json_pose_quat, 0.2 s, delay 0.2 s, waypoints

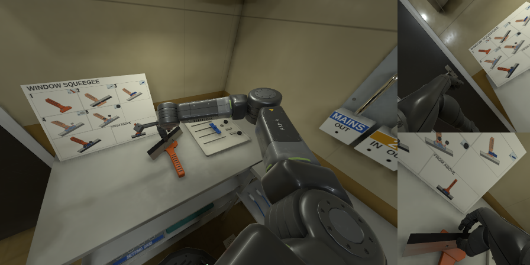R 560 -239 845, -2 -9 -100, 99 -17 -1, 15, tips 16 31 124, 24 62 125, 7 60 125, -10 40 62, -21 40 56. L 529 272 960, 53 -4 -85, -85 7 -53, 96, tips 15 12 123, 21 -106 124, 4 -106 125, -13 -107 122, -28 -104 102. Base. Head -39 36. Camera 124 -54 1302, 55 -50 -67, -62 -78 8
{"right": {"position": [0.560, -0.239, 0.845], "rotation": [0.026, 0.762, 0.645, -0.036], "gripper": 0.015, "thumb": [0.016, 0.031, 0.124], "index": [0.024, 0.062, 0.125], "middle": [0.007, 0.060, 0.125], "ring": [-0.010, 0.040, 0.062], "little": [-0.021, 0.040, 0.056]}, "left": {"position": [0.529, 0.272, 0.960], "rotation": [0.185, -0.651, 0.708, -0.202], "gripper": 0.096, "thumb": [0.015, 0.012, 0.123], "index": [0.021, -0.106, 0.124], "middle": [0.004, -0.106, 0.125], "ring": [-0.013, -0.107, 0.122], "little": [-0.028, -0.104, 0.102]}, "base": [0.000, 0.000, 0.000], "head": [-0.676, 0.635]}

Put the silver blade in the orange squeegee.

{"right": {"position": [0.555, -0.241, 0.845], "rotation": [0.022, 0.732, 0.681, -0.031], "gripper": 0.009, "thumb": [0.015, 0.032, 0.124], "index": [0.024, 0.055, 0.126], "middle": [0.007, 0.059, 0.125], "ring": [-0.010, 0.040, 0.066], "little": [-0.021, 0.039, 0.060]}, "left": {"position": [0.528, 0.271, 0.960]}, "head": [-0.672, 0.633]}
